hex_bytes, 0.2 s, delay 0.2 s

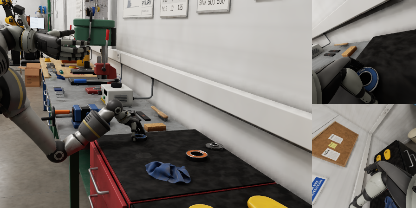R -214 41 967, 82 -14 56, 57 32 -76, 81, tips 13 -10 103, 18 89 104, 3 90 105, -11 90 102, -24 88 86. L -58 511 1538, 35 93 -9, -40 6 -92, 81, tips 12 9 104, 18 -89 104, 3 -89 105, -11 -89 103, -24 -88 86. Camera 525, 1 22 98, 100 -4 0

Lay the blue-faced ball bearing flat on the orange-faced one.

80080080080080080000080080080080080080080080080080080080080080080080080080080080080030F8037BE8027FF83D8028018357FF80182A80080082A813
